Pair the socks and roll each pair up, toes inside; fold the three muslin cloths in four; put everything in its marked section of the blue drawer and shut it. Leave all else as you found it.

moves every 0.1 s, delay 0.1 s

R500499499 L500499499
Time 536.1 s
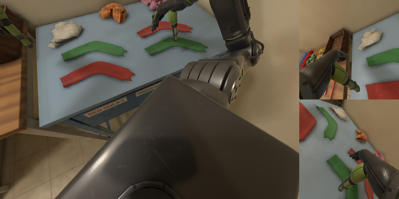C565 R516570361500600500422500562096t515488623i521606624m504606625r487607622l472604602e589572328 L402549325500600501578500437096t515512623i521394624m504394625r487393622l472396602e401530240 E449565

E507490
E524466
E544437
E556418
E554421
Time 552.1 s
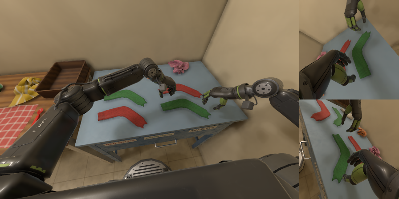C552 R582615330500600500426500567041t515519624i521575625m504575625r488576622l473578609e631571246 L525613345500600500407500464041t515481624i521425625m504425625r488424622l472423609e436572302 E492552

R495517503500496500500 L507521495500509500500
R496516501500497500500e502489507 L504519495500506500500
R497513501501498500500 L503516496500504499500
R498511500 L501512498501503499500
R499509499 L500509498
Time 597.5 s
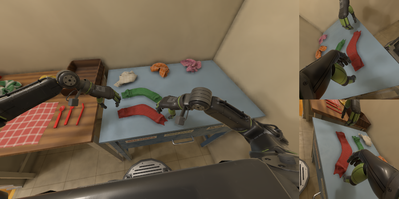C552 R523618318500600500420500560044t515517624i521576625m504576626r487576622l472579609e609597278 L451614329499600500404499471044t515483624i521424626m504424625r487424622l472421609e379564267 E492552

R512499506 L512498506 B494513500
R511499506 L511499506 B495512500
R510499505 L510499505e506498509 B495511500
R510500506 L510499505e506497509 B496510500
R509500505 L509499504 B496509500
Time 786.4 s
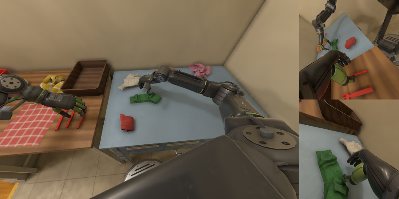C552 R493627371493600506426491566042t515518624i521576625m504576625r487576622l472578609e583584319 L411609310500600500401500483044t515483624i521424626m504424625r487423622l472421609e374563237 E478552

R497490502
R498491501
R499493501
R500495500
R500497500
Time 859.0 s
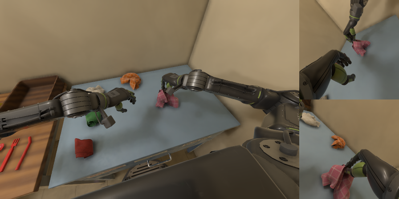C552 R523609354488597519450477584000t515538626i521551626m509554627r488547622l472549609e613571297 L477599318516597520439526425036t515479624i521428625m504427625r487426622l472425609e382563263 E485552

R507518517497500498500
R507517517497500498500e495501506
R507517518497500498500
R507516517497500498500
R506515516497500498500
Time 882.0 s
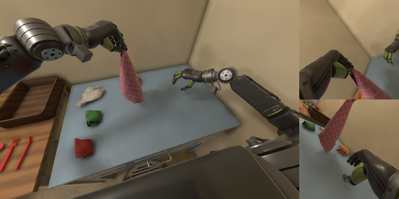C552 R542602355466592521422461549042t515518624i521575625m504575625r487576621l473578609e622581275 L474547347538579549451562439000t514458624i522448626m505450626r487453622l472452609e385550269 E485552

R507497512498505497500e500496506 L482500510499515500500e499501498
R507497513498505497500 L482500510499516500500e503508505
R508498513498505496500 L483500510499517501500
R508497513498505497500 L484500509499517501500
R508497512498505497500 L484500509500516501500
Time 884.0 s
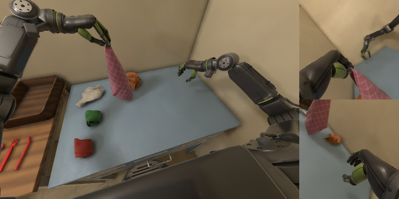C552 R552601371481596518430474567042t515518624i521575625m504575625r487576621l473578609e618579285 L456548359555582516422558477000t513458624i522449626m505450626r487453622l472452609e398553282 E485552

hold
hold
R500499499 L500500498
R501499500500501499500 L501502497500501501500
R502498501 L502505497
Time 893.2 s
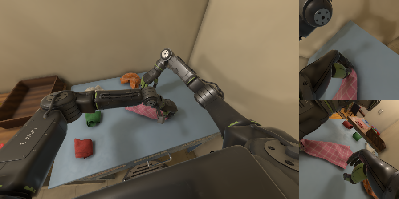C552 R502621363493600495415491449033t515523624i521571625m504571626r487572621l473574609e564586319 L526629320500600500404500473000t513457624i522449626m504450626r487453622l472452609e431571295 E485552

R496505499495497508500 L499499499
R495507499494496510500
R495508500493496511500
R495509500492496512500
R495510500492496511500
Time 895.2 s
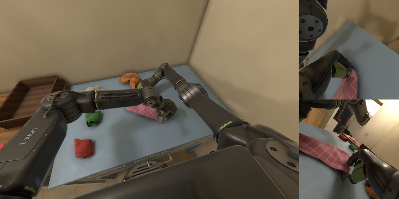C552 R492632359463588472430453446033t515523624i521571625m504571626r487572621l473574609e546585320 L526629320500600500404500473000t513457624i522449626m504450626r487453622l472452609e431571295 E485552

hold
Rt501499500
hold
Rt501498500
hold
Rt500503500i500496500m500494499r500495500l500495500
hold
Rt500504500r500495500l500495500
Rt500503500i500496500m500496500r500495500l500495500
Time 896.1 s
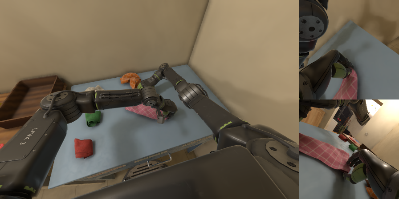C552 R492632358463588471430453446026t515526624i521567625m504566625r487567621l472569609e546586320 L526629320500600500404500473000t513457624i522449626m504450626r487453622l472452609e431571295 E485552

Rt500503500m500496500r500495500l500495500
Rt500503500i500496500m500496500r500495500l500495500
Rt500504500i500496500m500496500r500495500l500495500
Rt500504500i500496500m500496500r500495500l500495500
Rt500504500i500496500m500496500r500495500l500494500
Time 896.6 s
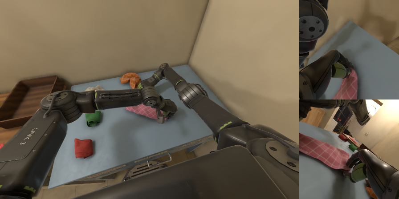C552 R492632358463588471430453446014t515531624i521561625m504559625r487559622l472561609e546586320 L526629320500600500404500473000t513457624i522449626m504450626r487453622l472452609e431571295 E485552

Rt500504500i500496500m500496500r500495500l500494500
Rt500504500i500496500m500496500r500495500l500494500
Rt500504500i500496500m500496500r500495500l500494500
Rt499504500i500496500m500496500r500495500l500494500
Rt499504500i500495500m500496500r500495500
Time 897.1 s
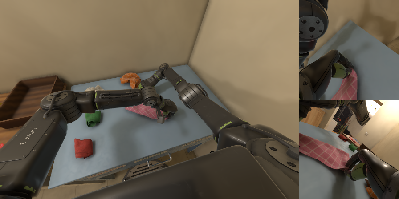C552 R492632358463588471430453446004t516536624i521556625m504554625r487552622l472553610e546586320 L526629320500600500404500473000t513457624i522449626m504450626r487453622l472452609e431571295 E485552

Rt500504500i500495500m500495500r500495500
Rt500505500i500495500m500495500
Rt500506500i500494499m500495500l501499500
Rt500508499i500494498
Rt501512496i499492497m500496498
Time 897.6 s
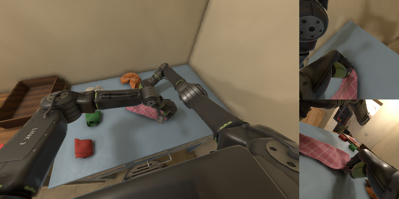C552 R492632358463588471430453446000t515537626i522552626m504549627r487547622l473549610e546586320 L526629320500600500404500473000t513457624i522449626m504450626r487453622l472452609e431571295 E485552

Rt503529487i498484493m501492495
Rt506543476i497476488m501488492
Rt507546472i496473486m501486492
hold
R500499498m500486492
hold
R499499497
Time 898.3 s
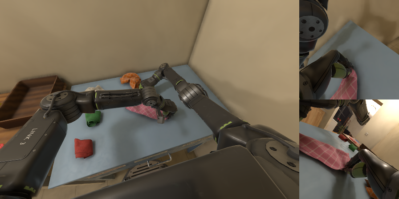C552 R492633358463588471430453446000t514541625i522552626m505548626r487547622l473549610e546586320 L526629320500600500404500473000t513457624i522449626m504450626r487453622l472452609e431571295 E485552

hold
R500499498
hold
R499499498
hold
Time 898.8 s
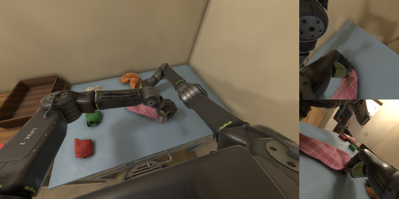C552 R492633358463588471430453446000t514541625i522552626m504548626r487547622l473549610e546586320 L526629320500600500404500473000t513457624i522449626m504450626r487453622l472452609e431571295 E485552

hold
R500499498
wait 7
R500498497
R500498496
hold
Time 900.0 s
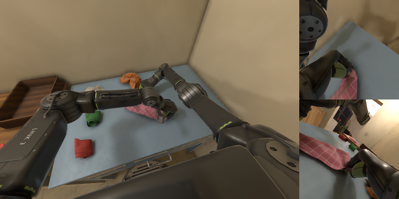C552 R492633358463588471430453446000t514541625i522552626m504548626r487547622l473549610e546586320 L526629320500600500404500473000t513457624i522449626m504450626r487453622l472452609e431571295 E485552

hold
hold
R500497498 L499497498
R500494498500501500500 L499495498
R500490498500502499500 L499492498500500499500
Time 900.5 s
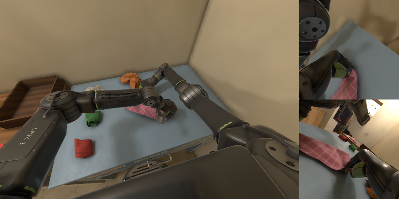C552 R492632358463588472430453446000t514541625i522552626m504548626r487547622l473549610e547587319 L526629319500600500404500473000t513457624i522449626m504450626r487453622l472452609e431570295 E485552

R500487498500502499500 L499489498500500498500
R501483498501503499500 L498485498
R502480499501505499500 L496482498501500498500
R503477499500507499500 L495480496501500498500
R504475500500509499500 L493479495500501498500
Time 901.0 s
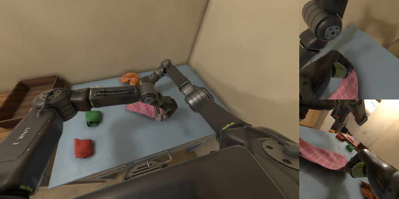C552 R493623358463589475425455452000t514541625i522552626m504548626r487547622l473549610e556591317 L525621319503600501404503473000t512456624i522449626m504449626r487453622l472452609e427567294 E485552

R506475501501510499500 L491477495500502497500
R508474502500512500500 L488476495501502497500
R510474503500514500500 L486476495501503497500
R511476503500514500500 L484477494500503497500e481489495
R512477503500515500500 L483477494500503498500
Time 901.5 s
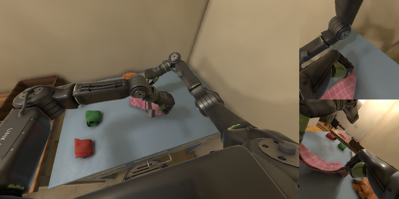C552 R497611360459590484416456468000t514542624i522552626m504548626r487547622l473549610e566594314 L520609317508600502403508477000t512456624i522449626m504449626r487453622l472452609e420564293 E485552

R513478503500516500500 L482478494500504498500
R513477504500517500500e525499492 L481478495501504498500
R512478503500517500500 L481479496500504498500
R512479501500516500500 L481479497500504497500
R512479501500516501500 L480480499500504497500
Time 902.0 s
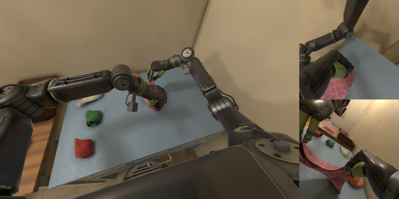C552 R505598364456590499410456497000t514542624i522552626m504548626r487547622l473549610e581595309 L509597314513599502402513485000t512456624i522449626m504449627r487453622l472452609e408558288 E485552

R511479500500516501500 L480480501500503498500
R511480499500517500500 L481480502500503498500
R511481498500517500500 L481481504500503498500
R510481497500516501500 L480482506500504499500
R510481496500516501500 L479482507500504499500
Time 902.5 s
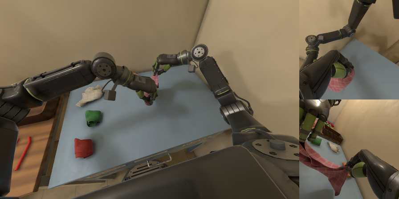C552 R511588364457589513414455525000t514542624i522552626m504548626r487547622l473549610e592594303 L499587317517599501402517491000t512456624i522450626m504449627r487453622l472452609e401557284 E485552

R510482496500517501500 L480481507500503498500
R509482496501517501500 L480482508500503498500
R508482495501516501500 L480483509500503498500
R507483495500516500500 L480483511500503498500e497494498
R507484494500517500500 L481484512500503498500
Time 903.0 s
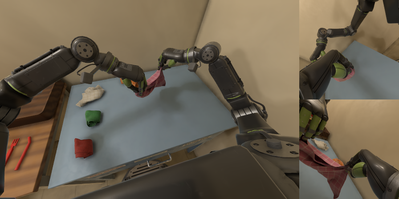C552 R516579363461588525425453547000t514542624i522553626m504548626r487547622l473549610e599592300 L489578321520598501402520496000t512456623i522450626m504449627r487453622l472452609e397556281 E485552

R506484493501517501500t507542474 L482485513500503499500
R505486492501516501500 L482486515500502499500
R504486492500516500500 L483486517500502498500
R503487492500516500500 L483488518500503498500
R502488491501516501500 L483489518500503499500
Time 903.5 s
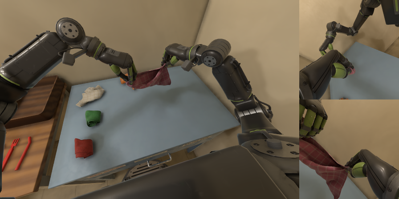C552 R520572360470588537444452567000t514543624i522553626m504548626r487547622l473549610e601589299 L480571330523597499403523501000t512456623i522450626m504449627r487453622l472452609e397554282 E485552

R502489491501515501500 L484489517500502499500
R502490492501514500500i496471485 L487490516500502499500
R501491493501512500500 L488492514500502499500
R501493494500509500500 L490493511501502499500
R501494496500507500500 L492494507r501502499
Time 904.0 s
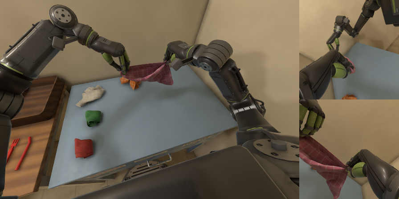C552 R521567357479587545463450579000t514543624i522553626m504548626r487547622l473549610e597589304 L472566339525597498403525506000t512456623i522450626m504449627r487451623l472452609e402552285 E485552

R501496496500505500500 L494495504
R500497497500504500500 L495497503500500500500
R500498498 L498498501
hold
hold
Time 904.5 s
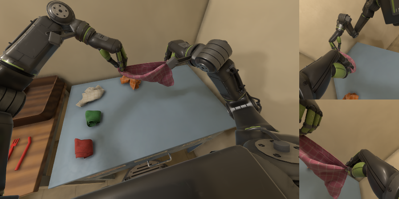C552 R522566356482587546469450581000t514543624i522553626m504548626r487547622l473549610e594588306 L470564342526597498404526507000t512456623i522450626m504449627r488453622l472452609e404551286 E485552

hold
hold
hold
hold
hold
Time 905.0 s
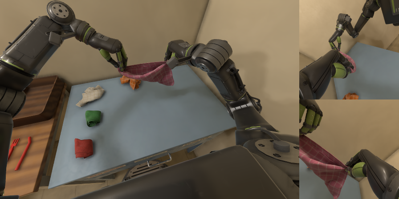C552 R522566356482587546469450581000t514543624i522553626m504548626r487547622l473549610e594588306 L470564342526597498404526507000t512456623i522450626m504449627r488453622l472452609e404551286 E485552

hold
R499499499
hold
hold
hold
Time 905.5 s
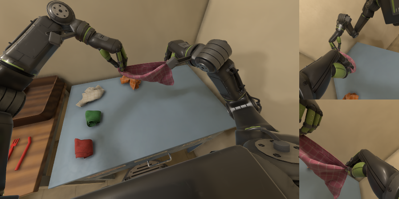C552 R522566356482587546469450581000t514543624i522553626m504548626r487547622l473549610e594588306 L470564342526597498404526507000t512456623i522450626m504449627r488453622l472452609e404551286 E485552

hold
hold
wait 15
R499499499
Rt505528485i497482492m500496496r499508501l498507501
R498498499t501496498i499506499m500515500r498521502l496518502
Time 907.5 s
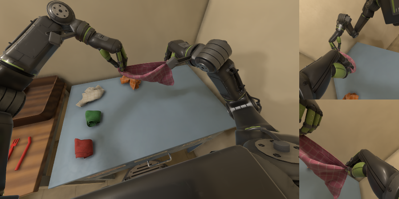C552 R522566356482587546469450581000t514543624i522553626m504548626r487547622l473549610e594588306 L470564342526597498404526507000t512456623i522450626m504449627r488453622l472452609e404551286 E485552

R498498498t500470501i499522500m500534502r500531502l499531501
R498499498t501464501i499528499m501530501r501527499
R498499498t501469501i498525499m501517499r502515498l502515498
R498499498t500488500i499512499m500507498r501508498l502508498
Rt500498500
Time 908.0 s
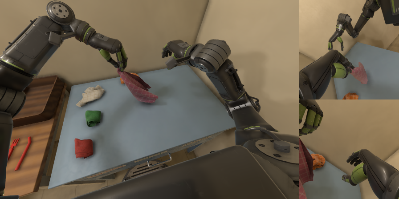C552 R521566356482587546469450581056t515510624i521582626m504580626r487581622l471581610e593588307 L470565342526597498404526507000t512456623i522450626m504449627r488453622l472452609e404551286 E485552

R498498498l501504499
Ri500499500
hold
R499499499
hold
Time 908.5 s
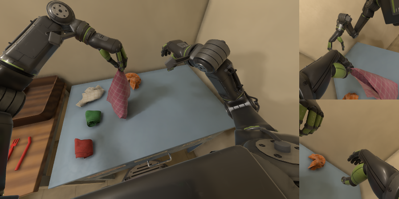C552 R521566356482587546469450581058t515510625i521583626m504583626r488584622l472585609e593588307 L470565342526597498404526507000t512456623i522450626m504449627r488453622l472452609e404551286 E485552

hold
hold
hold
hold
R500499498 L499498498500499499500
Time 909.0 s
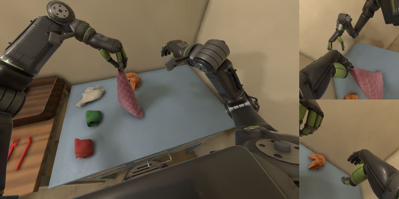C552 R521566356482587546469450581058t515510625i521583626m504583626r488584622l472586609e593588307 L470564342526597498404526507000t512456623i522450626m504449627r488453622l472452609e404551286 E485552

R501500498 L499497499500498499500e497498499
R503500499 L498496499500496499500e495496496
R505500499 L498495499500494499500
R506501499 L496495498501491499500
R507501499 L496493498501489499500
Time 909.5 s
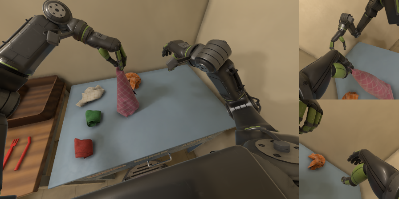C552 R522566356482587546469450581058t515510625i521583626m504583626r488584622l472586609e594588306 L470563342527596499404527501000t512456623i522450626m504449627r488453622l472452609e401550284 E485552

R508502499 L495492498500488499500
R510502500 L495491499501486498500
R511503500 L495490499501485498500
R512502500501500500500 L495490499501484498500
R512503500 L494489499501483498500
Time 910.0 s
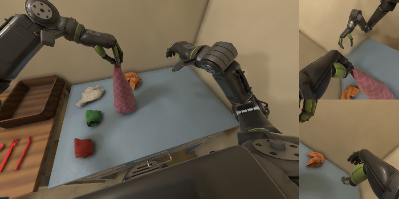C552 R528568357482587546469450581058t515510625i521583626m504583626r488584622l472586609e601588300 L468558342529595508408530476000t512456623i522450626m504449626r488453622l472452609e392549277 E485552

R511503499 L494490498501483498500
R510503499 L496491499501484498500
R508504499500499500500 L497491500501484498500t509461475e490489488
R507505499500498500500 L497492500501483498500
R506504498501498500500 L498493500502483499500
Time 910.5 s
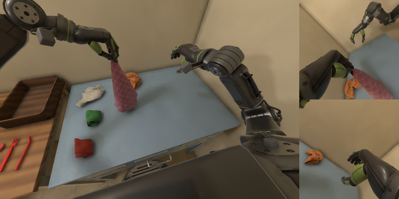C552 R533570357481586547468450580058t515510625i521583626m504583626r488584622l472586609e607589293 L465554343528594519421534449000t512455623i522450626m504448627r488453622l472452609e386544270 E485552

R503505497501498500500 L500493500502484499500
R502505496501498500500 L501493500503484499500
R501505496501497500500 L501494501503483499500
R499506496501496501500 L502495501503483500500
R498506496501497501500 L503495501503484500500
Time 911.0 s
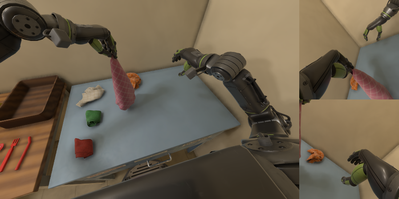C552 R535574356479586547464448578058t515510625i521583626m504583626r488584622l472586609e610590288 L465551344522593531441538429000t511454623i522450625m504447628r488453622l472452609e384538267 E485552

R498506496501497500500 L504495501503484499500e505487502
R498506496501496500500 L503496502503483499500
R498506495500496501500 L503495502503483500500i496526486
R499506495500497501500 L504495502503484500500
R499506496501497500500 L504496501503484500500
